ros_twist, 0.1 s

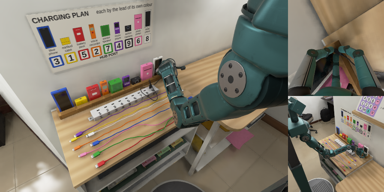R 628 -283 40, 56 -24 -79, -33 82 -48, 15, tips 0 -15 152, 15 8 154, -13 7 152. Base. Camera 10 283 592, 61 -42 -67, -55 -83 1

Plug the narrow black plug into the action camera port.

twist: {linear: {x: 0.000, y: 0.002, z: 0.004}, angular: {x: -0.01, y: 0.02, z: -0.03}}
gripper: {position: 0.014}
thumb: {thumb_x: 0.000, thumb_y: 0.000, thumb_z: 0.000}
index: {index_x: 0.000, index_y: 0.000, index_z: 0.000}
middle: {middle_x: -0.010, middle_y: 0.001, middle_z: 0.007}
cmd_vel: {linear: {x: 0.000, y: 0.000}, angular: {z: 0.00}}
